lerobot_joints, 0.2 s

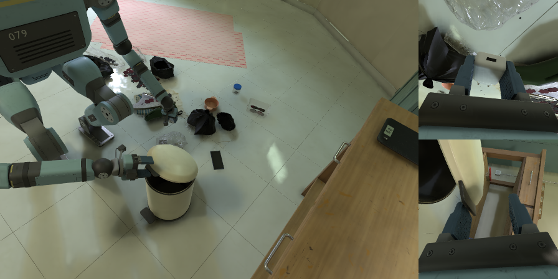R joints 41 22 -75 83 -141 5 -96, 616 43 496, 50 82 -27, -7 35 94, 59. L joints -21 22 0 80 8 -57 117, 272 515 167, 5 24 -97, -92 -37 -14, 41. Torso joints 9. Camera 1061 -280 1373, -32 54 -77, 75 65 14
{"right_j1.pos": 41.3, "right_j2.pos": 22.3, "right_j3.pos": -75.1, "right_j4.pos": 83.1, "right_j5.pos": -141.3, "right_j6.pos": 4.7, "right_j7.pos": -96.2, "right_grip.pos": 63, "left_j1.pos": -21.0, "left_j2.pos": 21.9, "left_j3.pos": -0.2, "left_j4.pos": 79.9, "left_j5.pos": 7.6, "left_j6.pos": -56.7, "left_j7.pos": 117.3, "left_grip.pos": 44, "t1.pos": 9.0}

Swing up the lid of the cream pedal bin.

{"right_j1.pos": 44.2, "right_j2.pos": 20.0, "right_j3.pos": -73.4, "right_j4.pos": 87.0, "right_j5.pos": -143.3, "right_j6.pos": 17.5, "right_j7.pos": -96.6, "right_grip.pos": 63, "left_j1.pos": -22.7, "left_j2.pos": 22.9, "left_j3.pos": -2.1, "left_j4.pos": 87.9, "left_j5.pos": 10.3, "left_j6.pos": -60.1, "left_j7.pos": 114.0, "left_grip.pos": 34, "t1.pos": 8.6}
